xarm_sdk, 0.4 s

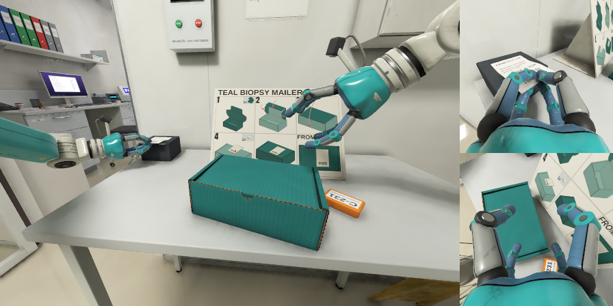R 513 -115 988, 41 64 -64, 36 -76 -53, 85, tips 0 -49 123, 49 0 123, 0 49 123, -49 0 123. L 688 355 884, 73 -68 -6, -42 -51 75, 2, tips 0 8 123, 8 0 123, 0 -7 124, -7 0 123. Base. Head 6 21. Camera 170 9 1050, 93 9 -35, 10 -100 0
right.set_servo_cartesian([513.2, -115.2, 988.2, -140.3, -33.2, 0.9])
right.set_gripper_position(572)
right.move_thumb(0.0, -49.2, 123.2)
right.move_index(49.1, 0.0, 122.9)
right.move_middle(0.0, 49.1, 123.2)
right.move_ring(-49.3, 0.0, 123.2)
left.set_servo_cartesian([687.8, 354.6, 883.9, 94.4, -41.5, 43.8])
left.set_gripper_position(12)
left.move_thumb(0.0, 8.3, 122.7)
left.move_index(7.7, 0.0, 123.3)
left.move_middle(0.0, -6.9, 123.6)
left.move_ring(-7.4, 0.0, 123.2)
base.move(0.0, 0.0, 0.0)
head.move(5.6, 20.5)

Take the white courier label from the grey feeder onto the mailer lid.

right.set_servo_cartesian([513.4, -115.4, 988.1, -140.3, -33.2, 0.9])
right.set_gripper_position(575)
right.move_thumb(0.0, -49.3, 123.1)
right.move_index(49.3, 0.0, 122.7)
right.move_middle(0.0, 49.4, 123.2)
right.move_ring(-49.2, 0.0, 123.3)
left.set_servo_cartesian([697.3, 353.8, 923.1, 107.4, -28.6, 36.1])
left.set_gripper_position(0)
left.move_thumb(0.0, 1.2, 118.9)
left.move_index(-4.1, 0.0, 116.6)
left.move_middle(0.0, 5.7, 116.0)
left.move_ring(4.4, 0.0, 116.6)
base.move(-0.2, 0.0, 0.0)
